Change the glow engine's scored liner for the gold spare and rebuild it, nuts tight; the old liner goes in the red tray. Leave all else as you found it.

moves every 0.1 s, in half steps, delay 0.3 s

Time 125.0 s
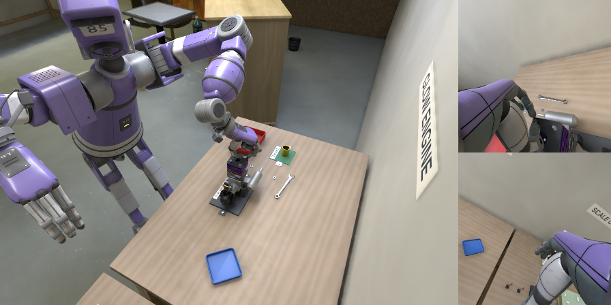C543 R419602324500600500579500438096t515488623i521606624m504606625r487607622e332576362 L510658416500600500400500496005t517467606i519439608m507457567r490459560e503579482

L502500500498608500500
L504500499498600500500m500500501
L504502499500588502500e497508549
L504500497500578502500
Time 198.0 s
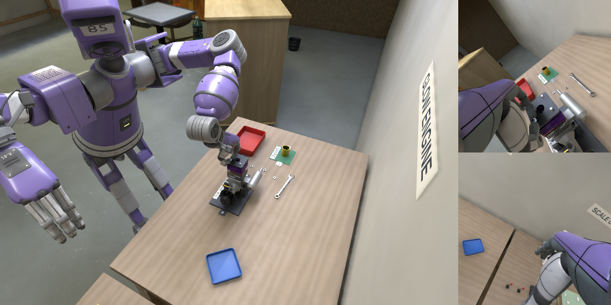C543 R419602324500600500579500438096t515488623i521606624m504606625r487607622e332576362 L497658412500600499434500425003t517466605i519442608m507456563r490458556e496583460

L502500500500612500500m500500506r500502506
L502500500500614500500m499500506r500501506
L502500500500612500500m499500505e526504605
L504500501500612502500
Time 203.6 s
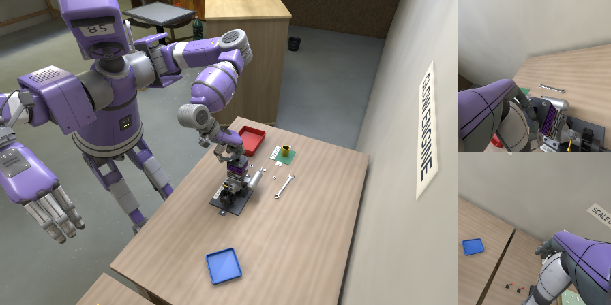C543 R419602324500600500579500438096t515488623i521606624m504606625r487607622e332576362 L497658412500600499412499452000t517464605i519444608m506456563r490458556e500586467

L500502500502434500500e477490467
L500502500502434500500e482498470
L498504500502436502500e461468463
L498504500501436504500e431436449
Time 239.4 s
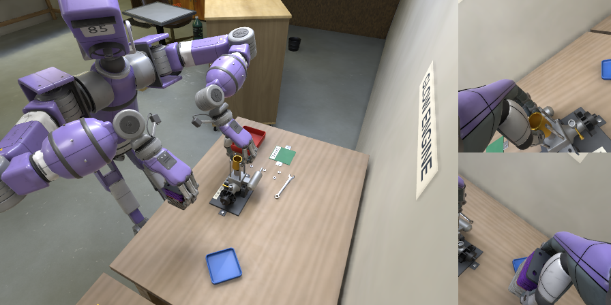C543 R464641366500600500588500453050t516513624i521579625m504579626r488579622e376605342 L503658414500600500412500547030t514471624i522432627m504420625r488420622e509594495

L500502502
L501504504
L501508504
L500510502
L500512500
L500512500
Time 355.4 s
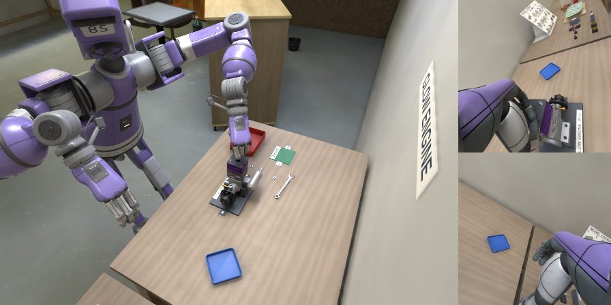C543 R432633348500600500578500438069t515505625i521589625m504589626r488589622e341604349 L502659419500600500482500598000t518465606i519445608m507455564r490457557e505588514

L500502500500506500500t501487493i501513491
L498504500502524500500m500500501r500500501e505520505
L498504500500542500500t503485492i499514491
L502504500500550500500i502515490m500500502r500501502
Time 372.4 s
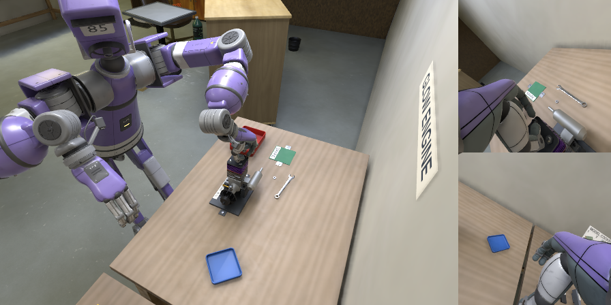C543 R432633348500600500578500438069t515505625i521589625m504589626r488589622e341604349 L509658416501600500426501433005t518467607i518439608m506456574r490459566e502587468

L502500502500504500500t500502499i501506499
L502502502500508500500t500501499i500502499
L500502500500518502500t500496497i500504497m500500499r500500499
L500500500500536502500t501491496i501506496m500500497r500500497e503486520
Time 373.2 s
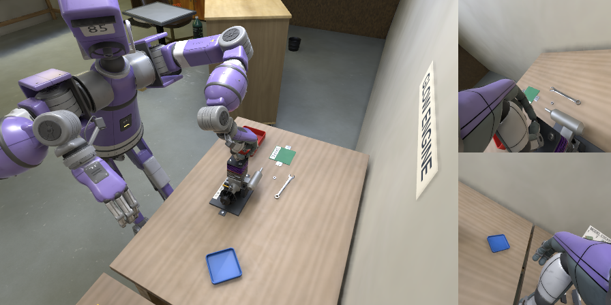C543 R432633348500600500578501438069t515505625i521589625m504589626r488589622e341604349 L510658416500600500406500467000t518465606i519444608m506456571r490459563e503585474

L502500498500612500500m500500497r500499497
L502500498500610500500e505514600
L502500498500606500500m500500497r500499497
L500500500500598502500
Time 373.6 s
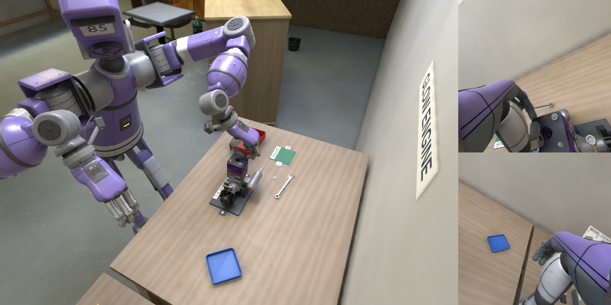C543 R432633348500600500578500438069t515505625i521589625m504589626r488589622e341604349 L510658416500600500407500538000t518465606i520445608m506456568r490459560e506585494

L500500500500588502500m500500497r500499498e496510547
L500502500498578502500
L500500500498570500500
L500500500500570500500i501510494m500499499r500499499
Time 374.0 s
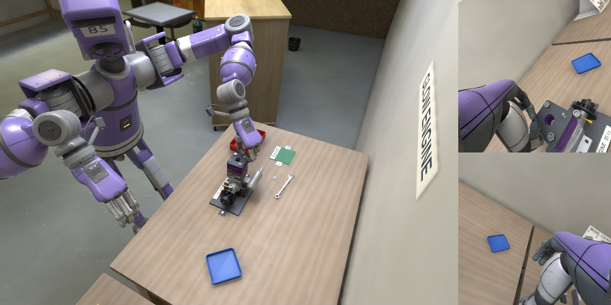C543 R432633348500600500578500438069t515505625i521589625m504589626r488589622e341604349 L510658415500600501456499590000t518464606i520444608m506456565r490458557e506588509

L502502498500572500500
L502500498500572502500
L500500500500578502500
L500500498500592502500
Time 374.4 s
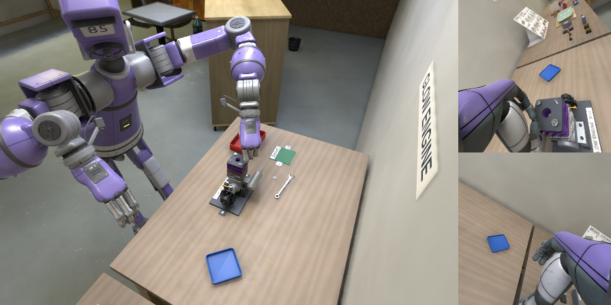C543 R432633348500600500578500438069t515505625i521589625m504589626r488589622e341604349 L510658415501600500507500600000t519465606i518444608m506455563r490457556e507593511

L500500500500604502500e512538426
L498500500500610502500
L498500500502614502500e499516391
L498502500502614502500
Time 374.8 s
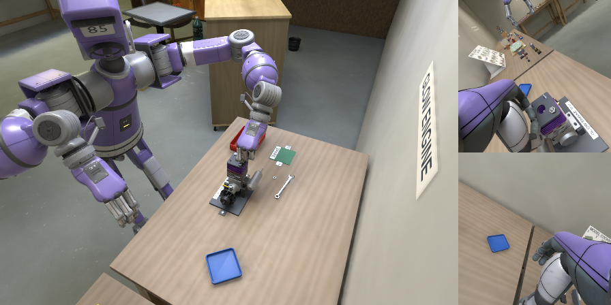C543 R432633348500600500578500438069t515505625i521589625m504589626r488589622e341604349 L510658415501600500565499576000t519464606i518444609m506455563r490457555e510601501

L498500500502614502500e480506386
L496500503502614502500
L498500502502594502500
L498500502502552502500
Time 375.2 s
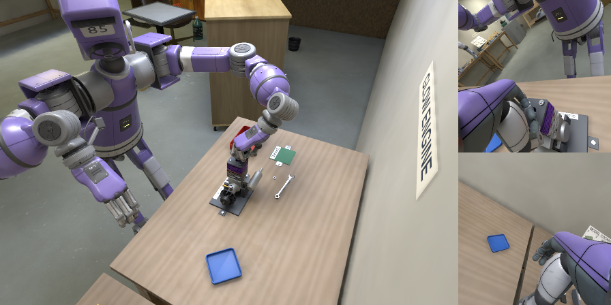C543 R432633348500600500578500438069t515505625i521589625m504589626r488589622e341604349 L509658414501600499600499505000t519464606i518444609m506455563r490457555e508604479

hold
hold
hold
L502500500t500496498i501506497
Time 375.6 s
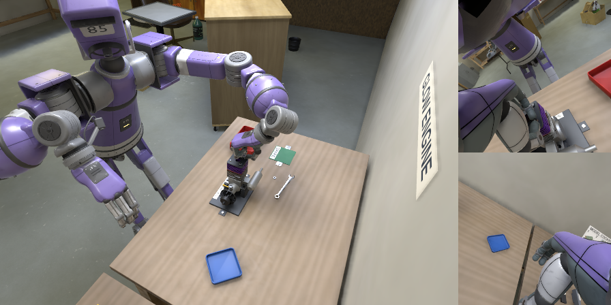C543 R432633348500600500578501438069t515505625i521589625m504589626r488589622e341604349 L509658415500600499593500462000t518464606i518444609m506455563r490457555e505605469

L502500500502496500500t500499500i500501500
L502500500500488500500t500501500i500499500e501490508
L502498500500472500500t500502500i500498500
L504496499500438500500t500503500i500498499
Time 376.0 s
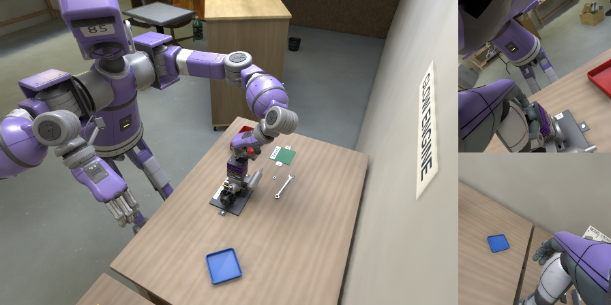C543 R432633348500600500578500438069t515505625i521589625m504589626r488589622e341604349 L509658415500600500593500463000t518464606i518444609m506455563r490457555e505605468

L504496499500406500500t500504500i500498499
L504498501500388500500t500502500i499498500e523496608
L502498502498386502500t501500500
L502498502498384502500t500499500i500499500e506482616
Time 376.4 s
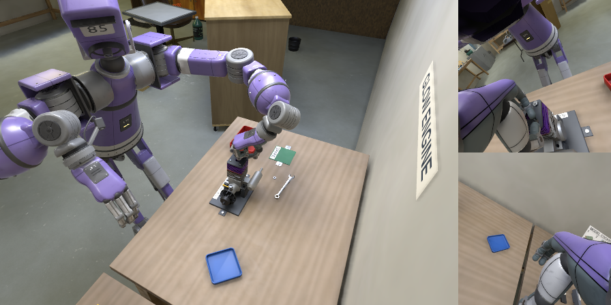C543 R432633348500600500578501438069t515505625i521589625m504589626r488589622e341604349 L510658415501600501600499504004t518467606i518441608m506455563r490457555e508604478

L502498502498386500500
L500498502498394500500i500499499m500501505r500502504
L498500502498402500500m500502507r500503506e487456566
L498498500498412500500m500502507r500502507
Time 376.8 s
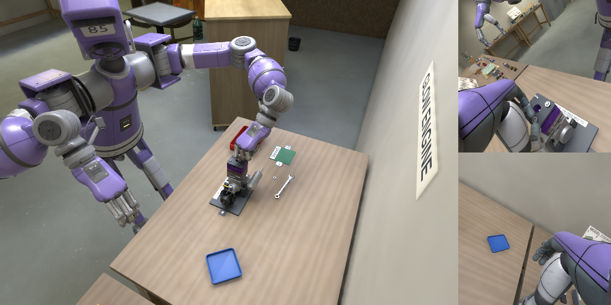C543 R432633348500600500578501438069t515505625i521589625m504589626r488589622e341604349 L511658415501600501557499582005t518467606i518439608m506455563r490457556e509601501

L498498500498424500500m500500506r500501506e485444520
L498502502498430500500m500499504
L498498502500430500500m500500502r500500503e493476505
L498498502500428502500m500499502e503512506
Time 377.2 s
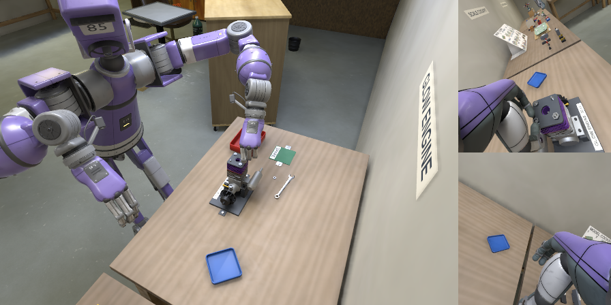C543 R432633348499600500578501438069t515505625i521589625m504589626r488589622e341604349 L510658415500600501500499600005t518467606i518438608m506457572r490460564e507591510

L500500502500420500500e509528495
L502498500498414498500
L500498498500402498500
L498500498500390500500e504484413
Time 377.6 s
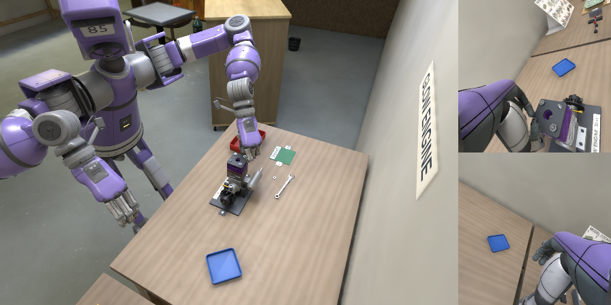C543 R432633348500600500578500438069t515505625i521589625m504589626r488589622e341604349 L510658416500600501455499589005t518467606i518438608m506457574r490460566e506591511

L498500498500386500500
L500500500500384500500e491484388
L498500500502384500500
L496500501502386500500
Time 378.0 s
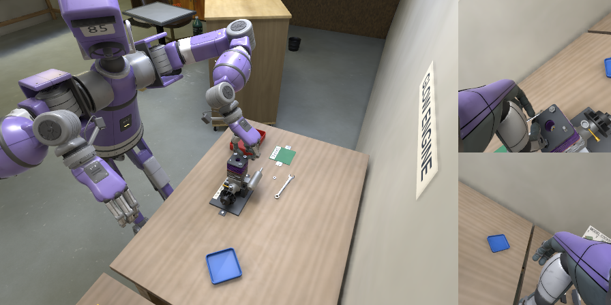C543 R432633348500600500578501438069t515505625i521589625m504589626r488589622e341604349 L510658416499600499406500534005t518467606i518438608m506456574r490459566e507589495

L496504499502386500500e477504404
L496508499502402500500e471488417
L498504498502444500500e477480453
hold
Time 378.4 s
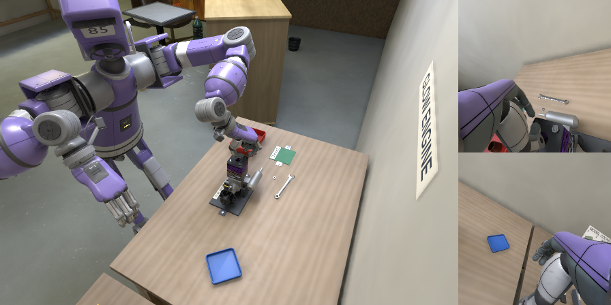C543 R432633348500600500578500438069t515505625i521589625m504589626r488589622e341604349 L509658416500600499411500454005t518467606i518438608m506456574r490459566e504589475

hold
L500498500500500500500
hold
hold
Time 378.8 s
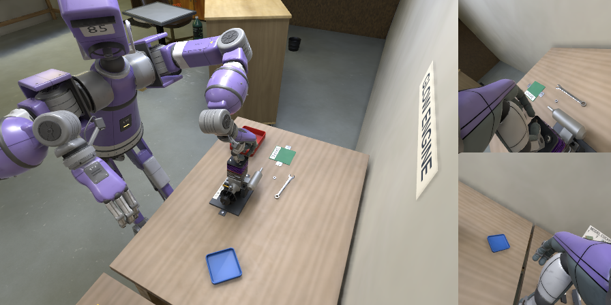C543 R432633348500600500578500438069t515505625i521589625m504589626r488589622e341604349 L509658416500600500425500434005t518467606i518438608m506456574r490459566e501587468

L500500502t499496500i500504500
L502500502500502500500i500505500
L502500502500504500500i501505500
L502502500500506500500t500502500i501505500
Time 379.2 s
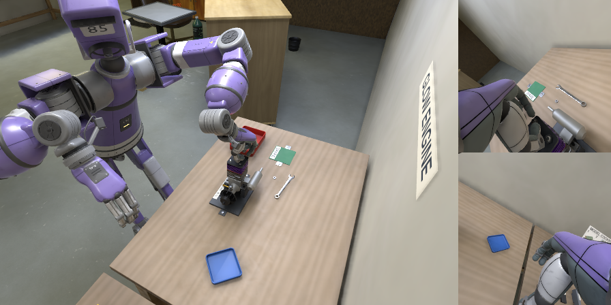C543 R432633348500600500578500438069t515505625i521589625m504589626r488589622e341604349 L509658416500600500425500433004t518466606i518439608m506456574r490459566e501587468

L502502502500514500500i501505500
L502500502500530500500t501500499i500501499
L502500500500564500500t501495497i500503497m500500498r500500498
L502502498500594502500t501491495i501506495m500500497r500500497e515486567
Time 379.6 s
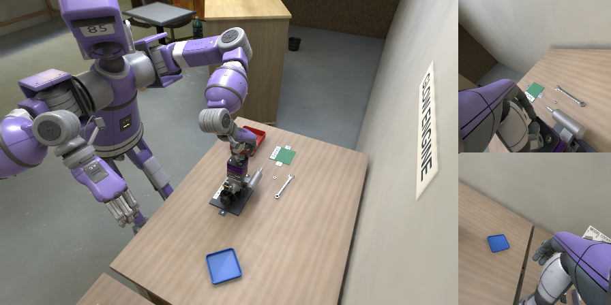C543 R432633348500600500578500438069t515505625i521589625m504589626r488589622e341604349 L509658416500600500422500438001t517466607i519444609m506456574r490459566e502587470

L502500500500610502500t501491496i502507496m500500497
L502500500500614500500t501490496i502509496m500500497r500500497e515494599
L502500500498612500500m500500497r500500497
L502500498498612500500m500500497e508516606
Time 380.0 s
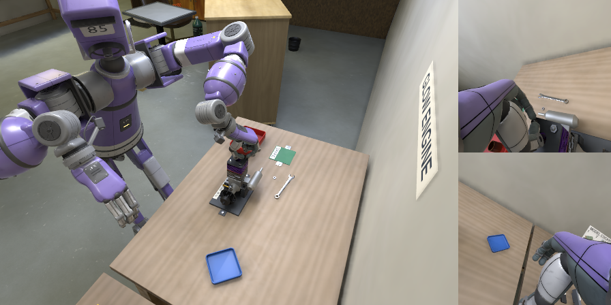C543 R432633348500600500578501438069t515505625i521589625m504589626r488589622e341604349 L510658416499600500400500494000t518465606i519444607m506456571r490459563e505584482

L502502500500606500500m500500497r500499497
L500502500500600500500e498516573
L500502500500590502500m500500497r500499497
L500502500500578502500
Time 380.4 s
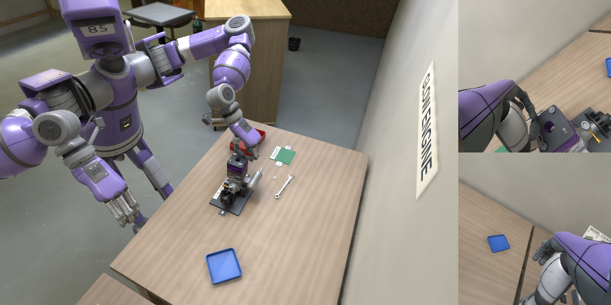C543 R432633348500600500578500438069t515505625i521589625m504589626r488589622e341604349 L510658416500600501426500567000t517465606i520444608m506456568r490459560e507587503

L500502500500574500500i500509494m500500497r500499498
L502502500500570500500
L502502500500570502500
L502502500500572502500
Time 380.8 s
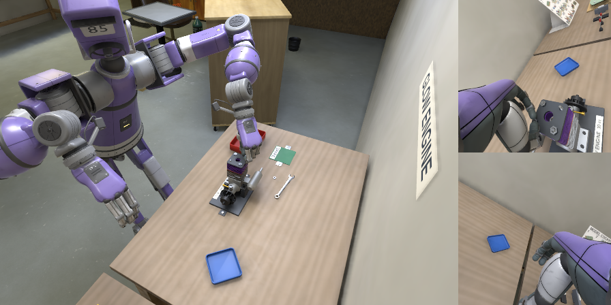C543 R432633348500600500578501438069t515505625i521589625m504589626r488589622e341604349 L510658415501600501478499598000t517464606i519444608m506456565r490458557e506589510

L502502498500580502500
L500502498500590502500
L500502498501600504500e511538434
L500502498501608504500
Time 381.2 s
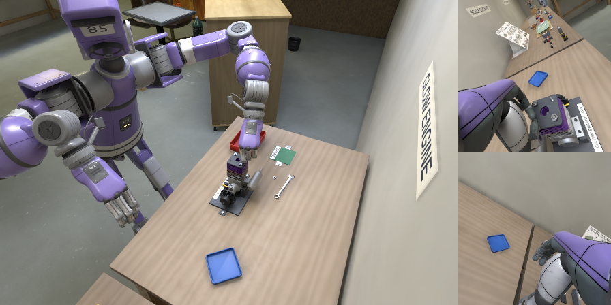C543 R432633348500600500578500438069t515505625i521589625m504589626r488589622e341604349 L510658415502600501531499595000t518464606i518444608m506456563r490457556e508597508

L498502498500614502500e500520397
L498502500500616502500
L498502500502616502500e482508383
L498502500502612502500
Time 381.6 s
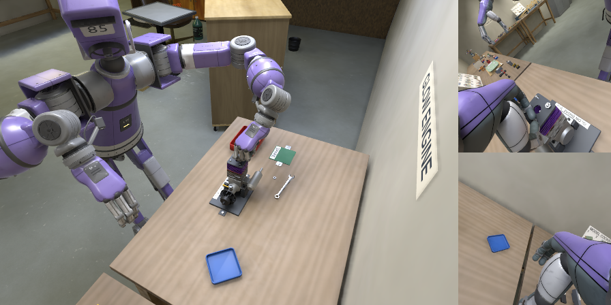C543 R432633348500600500578500438069t515505625i521589625m504589626r488589622e341604349 L509658415501600500588499548000t518464606i518444608m506456563r490457556e510603492

L498500500502600502500
L498500500502558502500
L498500500502520500500
hold
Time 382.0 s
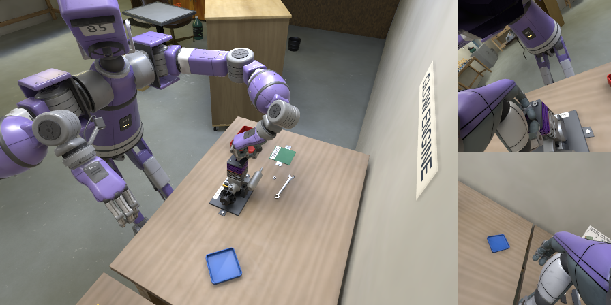C543 R432633348500600500578500438069t515505625i521589625m504589626r488589622e341604349 L509658415500600499596500471000t518464606i518444608m506456563r490457556e506605471

hold
L500500500t500495497i501507496m500499500
L502500500500498502500t500499499i500502499m500499500
L502500498500488500500t500501500i500499500m500501500e503494504
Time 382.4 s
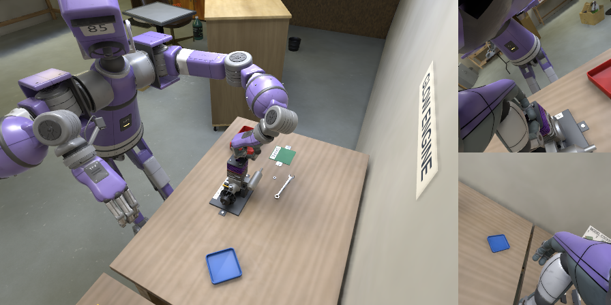C543 R432633348500600500578501438069t515505625i521589625m504589626r488589622e341604349 L509658415500600500593500463000t518464606i518444608m506456563r490457556e505605469

L502498498500472500500t500502500i500498500m500501500
L504496499500438500500t500503500i500498500
L504496499500406500500t500503500i500498500e521496584
L504498501500390500500t500501500i499497500m500500502r500501501
L503498504498386500500r500501502e516488615
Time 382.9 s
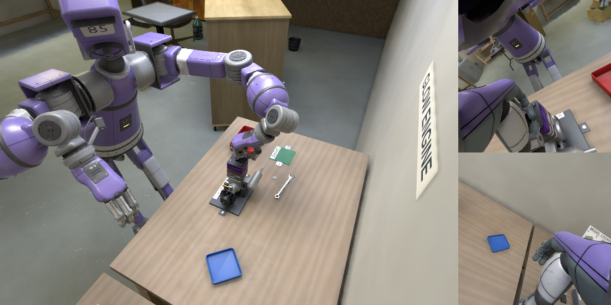C543 R432633348500600500578500438069t515505625i521589625m504589626r488589622e341604349 L509658414500600500597500476002t518465606i518442608m506456563r490457556e507605473

L503500504498384502500m500500506r500501505
L500498502498386502500m500500506r500501505e498478605
L500498502498394500500m500500506r500501506
L500500502498404500500m500500505e488454562
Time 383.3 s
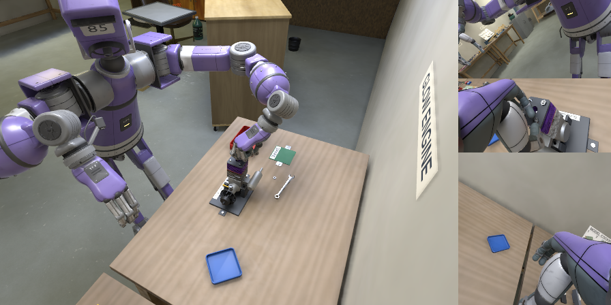C543 R432633348500600500578501438069t515505625i521589625m504589626r488589622e341604349 L510658415501600501585499553005t518467606i518439608m506456565r490458558e510602496

L500500502498414500500m500500502r500500503
L498498502498424500500m500500502r500500502
L498500502500428500500
L498500502500430502500e494480503
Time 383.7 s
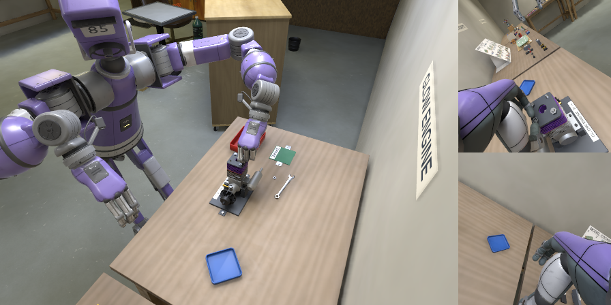C543 R432633348500600500578500438069t515505625i521589625m504589626r488589622e341604349 L510658415501600501527499596005t518467606i518439608m506457573r490460565e507594509

L498500500500426502500e502508502
L500500500500422500500e509526491
L500500500500414498500
L500498500498402498500
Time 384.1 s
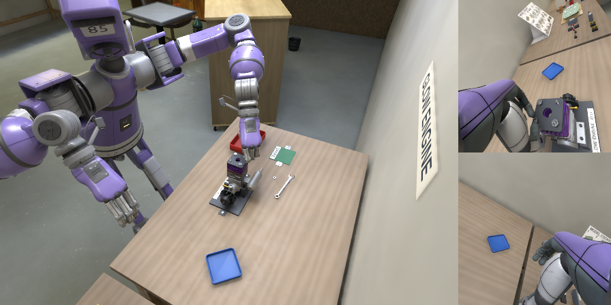C543 R432633348500600500578500438069t515505625i521589625m504589626r488589622e341604349 L510658416500600501475499597005t518467606i518439608m506457574r490460566e506589511

L498500500500390498500e505486415
L498500498500388500500e498480397
L498500498500384500500
L498500500502382500500e487494391
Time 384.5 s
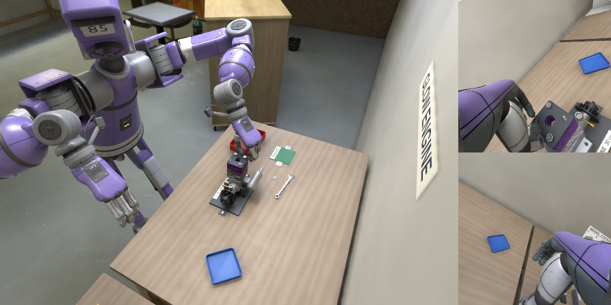C543 R432633348500600500578501438069t515505625i521589625m504589626r488589622e341604349 L510658416499600500421500561005t518467606i518439608m506457574r490460566e508590501

L498502500504386499500
L496504499502388500500e477496402
Re498492500 L496506499502404500500e471482421
L498502500502444500500
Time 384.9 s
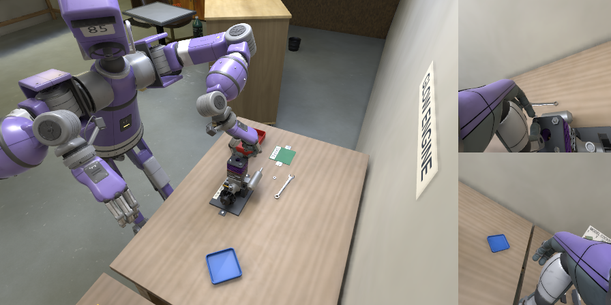C543 R432633348499600500578501438069t515505625i521589625m504589626r488589622e341605349 L510658416500600499402500482005t518467606i518439608m506457574r490460566e505589479

hold
L500500502500498500500
hold
hold
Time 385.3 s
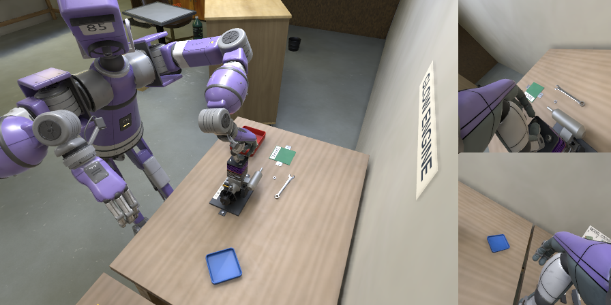C543 R432633348499600500578501438069t515505625i521589625m504589626r488589622e341604349 L509658416500600500425500433005t518467606i518439608m506457574r490460566e502587469

L502500498t500496501i501505500
L502500500500502500500t500496500
Lt500496500i501505500
L502502502500504500500t500502500i501505500
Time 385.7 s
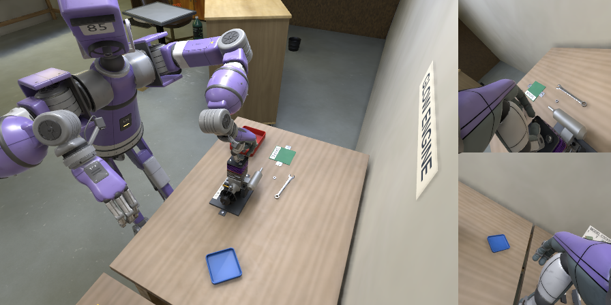C543 R432633348500600500578501438069t515505625i521589625m504589626r488589622e341604349 L509658416500600500425500433004t518467606i518439608m506457574r490460566e502587468

L502502500500516500500t500501499i500502499
L502502500500532502500t500496497i500505497m500500498r500500498
L502500500500564502500t501492496i501507495m500500497r500500497e510486543
L502500500500594500500t501491495m500500497r500500497
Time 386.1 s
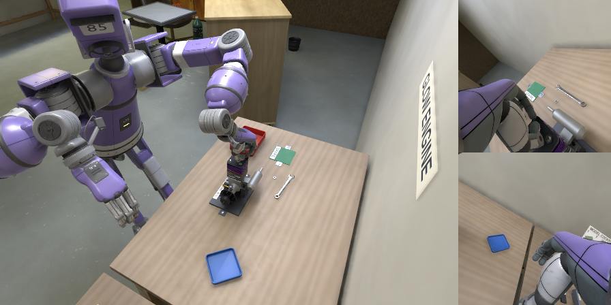C543 R432633348500600500578500438069t515505625i521589625m504589626r488589622e341604349 L509658416500600500423500436000t518466607i519444609m506457574r490460566e502587469

L502500500498610500500t502490495i502509495m500500497r500500497e516484589
L502500500498612500500m500500497r500500497
L502500500500612500500m500500497r500500497
L502500498500612500500t501490495m500500497r500499497e508514606
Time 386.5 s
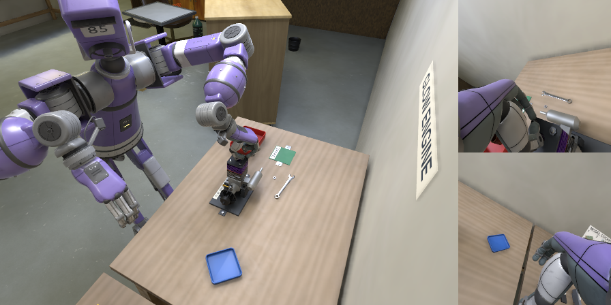C543 R432633348500600500578500438069t515505625i521589625m504589626r488589622e341604349 L510659416500600500401500483000t518465606i519444608m506457571r490459563e505585482

L502500498500606500500
L502500498500602500500m500500497r500499497e498514575
L502500498500590502500
L500500500498582502500
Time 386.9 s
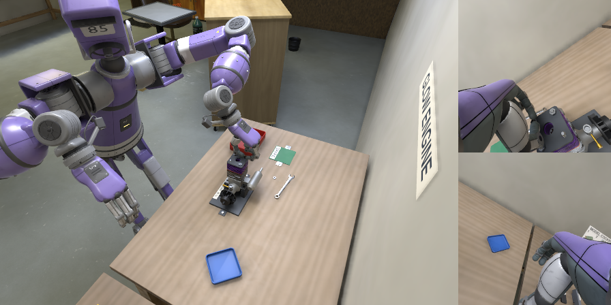C543 R432633348500600500578501438069t515505625i521589625m504589626r488589622e341604349 L510659416500600501420500560000t518465606i520444608m506457567r490459559e507587503

L502500500498576502500m500499498r500499499
L502500498500572500500
L502500498500572500500
L502500498498572500500
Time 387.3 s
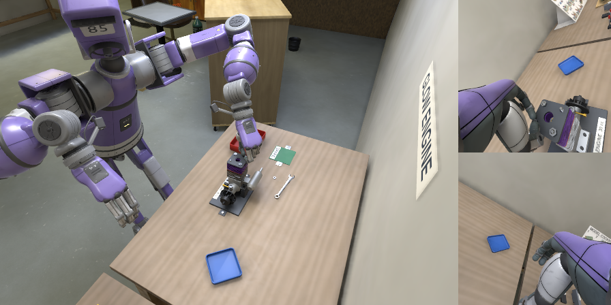C543 R432633348500600500578501438069t515505625i521589625m504589626r488589622e341604349 L510659415500600501479499598000t518465606i520444608m506456564r490458557e506589511

L502500498498578502500
L500500498500590502500
L500502498500602502500e511532430
L500502498500610502500
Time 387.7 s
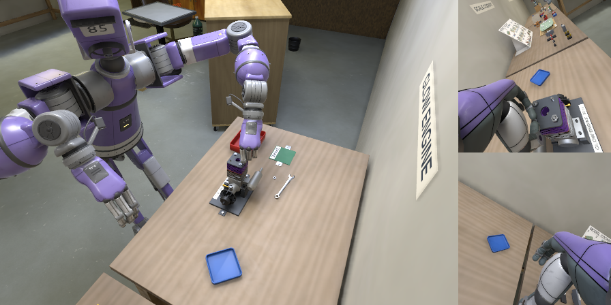C543 R432633348500600500578500438069t515505625i521589625m504589626r488589622e341604349 L510659415501600500524500597000t518465606i520444608m506456563r490457556e508597508

L498500498502614502500
L498500498502614502500e491514386
L498502500500614502500
L498500500500614500500e475502392
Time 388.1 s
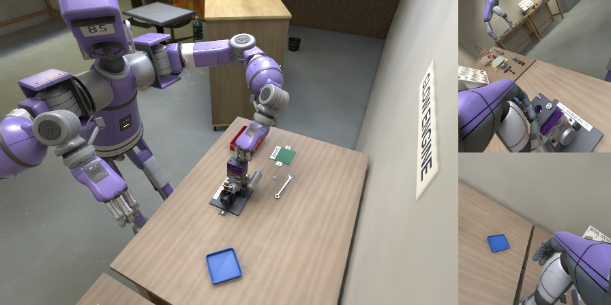C543 R432633348500600500578500438069t515505625i521589625m504589626r488589622e341604349 L510659415501600499584500554000t518464606i520444608m506456563r490457556e510604491

L498500500502598500500
L498500500502556500500
hold
hold
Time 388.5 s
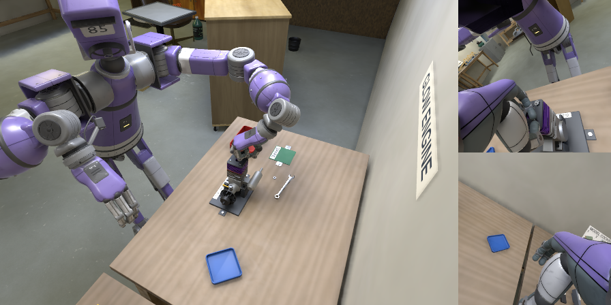C543 R432632348500600500578500438069t515505625i521589625m504589626r488589622e341604349 L509658415500600499597499477000t518464606i520444609m506456563r490457556e506604471

hold
L502500498t500495498i500506497
L502500498502498500500t500499500i500501500
L502500498502488500500t500501500i500499500
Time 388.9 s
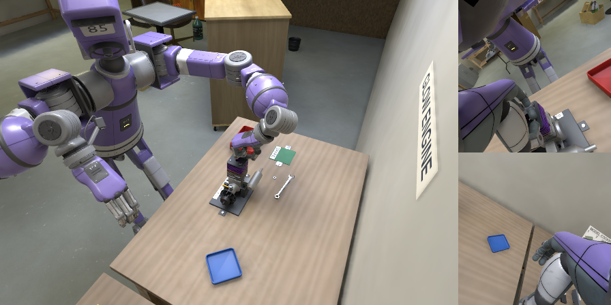C543 R432633348500600500578500438069t515505625i521589625m504589626r488589622e341604349 L509658415500600499593500462000t518464606i520444608m506456563r490457556e505605469

L502498498500472500500t500502500i500498500
L504498499500438500500t500503500i500498500e517496548
L504496501500406500500t500504500i500498500
L504496501500388500500t500501500i500498500e522492606
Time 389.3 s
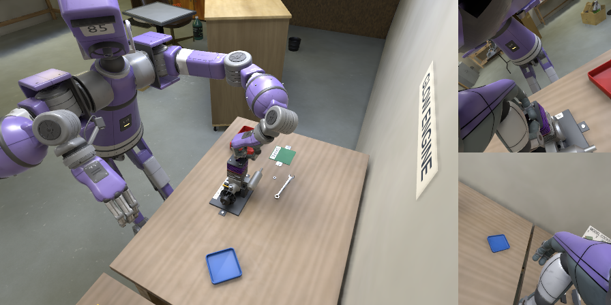C543 R432633348500600500578500438069t515505625i521589625m504589626r488589622e341604349 L509658414500600500595500468000t518464606i519443609m506456563r490457556e505605470

L502498502498386502500
L502498502498386500500i500498499m500501504r500501504e507482610
L502498502498386500500i499499499m500500506r500501505
L500498502498394500500m500500506r500501505
